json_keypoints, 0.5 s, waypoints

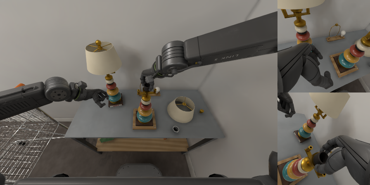R 450 -40 349, -2 -2 -100, 85 52 -2, 33, tips 13 16 105, 20 62 106, 5 62 106, -8 34 54, -18 33 49. L 410 162 272, -25 -64 -72, -95 3 31, 23, tips 13 -15 91, 14 -64 91, 5 -37 63, -8 -33 55, -18 -33 50. Base. Head 0 48. Camera 132 1 657, 67 0 -74, 0 -100 0
{"right": {"points": [451.9, -37.5, 469.2, 427.2, -53.7, 349.8, 472.6, -25.7, 348.6], "thumb": [12.7, 16.1, 104.6], "index": [20.3, 62.1, 105.7], "middle": [5.4, 62.1, 105.5], "ring": [-8.3, 33.7, 54.4], "little": [-17.6, 32.9, 49.0]}, "left": {"points": [440.7, 239.6, 359.2, 389.7, 163.1, 279.1, 430.8, 161.8, 265.8], "thumb": [13.3, -14.5, 90.7], "index": [13.7, -64.1, 91.3], "middle": [5.0, -36.7, 62.9], "ring": [-8.1, -33.4, 55.1], "little": [-17.5, -32.5, 49.8]}, "base": [0.0, 0.0, 0.000], "head": [0.001, 0.836]}

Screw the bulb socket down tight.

{"right": {"points": [451.9, -40.4, 470.1, 438.8, -51.5, 350.1, 464.8, -29.4, 350.1], "thumb": [12.8, 23.0, 104.6], "index": [19.5, 59.0, 105.8], "middle": [5.5, 61.5, 105.8], "ring": [-8.3, 33.7, 55.4], "little": [-17.8, 33.1, 49.5]}, "left": {"points": [441.2, 239.0, 359.0, 389.9, 162.6, 278.9, 431.6, 161.4, 265.4], "thumb": [13.2, -14.6, 90.8], "middle": [5.0, -36.7, 62.8], "ring": [-8.1, -33.5, 55.1], "little": [-17.6, -32.9, 49.5]}, "base": [-0.1, 0.0, 0.000]}
